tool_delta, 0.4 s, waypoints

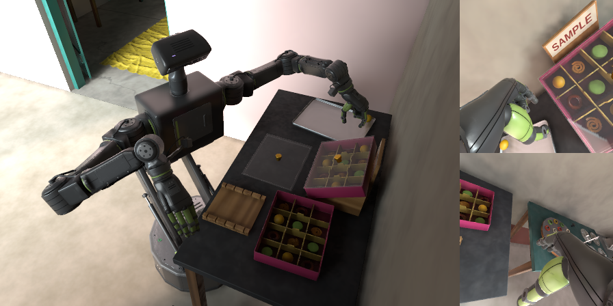R -145 815 600, 0 100 0, 61 0 -79, 96, tips 15 -12 123, 21 106 124, 4 106 125, -13 107 122, -28 104 102. L 469 873 1081, 1 100 -1, -89 1 46, 29, tips 15 -16 124, 15 -78 126, 7 -43 74, -10 -41 66, -22 -39 59. Base. Camera 1053, -1 69 72, 100 2 0

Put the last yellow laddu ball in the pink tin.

R500500500 L360480550500501475501t500500500i500500500m500500500r500500500l500500500 B500500500
